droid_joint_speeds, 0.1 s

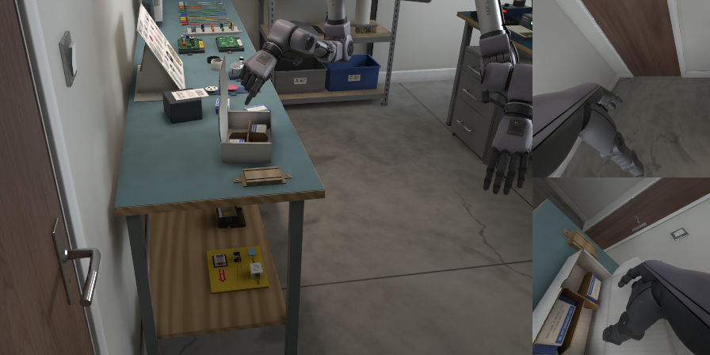R joints -10 -6 124 -16 -63 -20, 442 -308 150, 23 -39 -89, 97 18 17, 51, tips 15 1 125, 25 91 126, 5 43 74, -11 40 66, -27 38 59. L joints 23 23 87 23 -73 -1, 592 424 146, 0 0 -100, -100 0 0, 96, tips 15 12 123, 26 -105 124, 5 -106 125, -16 -106 122, -40 -102 103. Torso joints 523. Base. Camera 1799 449 771, -77 -40 -51, -46 89 0

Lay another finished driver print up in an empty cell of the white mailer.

[0.00, 0.00, 0.00, 0.00, 0.00, 0.00, 0.47, 0.000, 0.000, 0.000, 0.000, 0.000, 0.000, 0.000, 0.000, 0.000, 0.000, 0.000, 0.000, 0.000, 0.000, 0.000, 0.00, 0.00, 0.00, 0.00, 0.00, 0.00, 0.00, 0.000, 0.000, 0.000, 0.000, 0.000, 0.000, 0.000, 0.000, 0.000, 0.000, 0.000, 0.000, 0.000, 0.000, 0.000, 0.000, -0.015, 0.155, -0.54]
